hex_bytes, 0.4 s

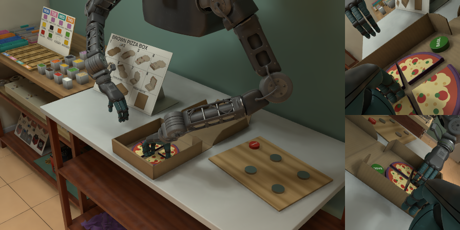R -230 845 1532, 0 100 -1, 69 -1 -72, 88, tips 15 -5 125, 21 98 125, 4 98 125, -12 99 121. L -51 912 1310, 0 100 1, 68 0 -73, 76, tips 16 -2 125, 22 -93 126, 4 -92 125, -12 -92 121. Base. Camera 1793, 0 49 87, 100 0 0

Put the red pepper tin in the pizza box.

80080080080080080014480080080080080080080080080080080080090A88B5247E77CD83703F7F98388008007D58007FF7D58038007CC800800800800
